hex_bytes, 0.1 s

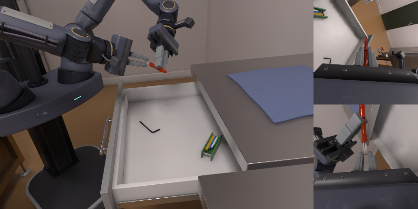R -61 254 690, 74 44 51, -36 90 -26, 10. L -7 251 635, -17 52 -84, -52 -77 -37, 9. Camera 516, -4 52 85, 100 7 0

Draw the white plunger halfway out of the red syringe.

7FC7FF800800800800BA0800800800800800800FF0
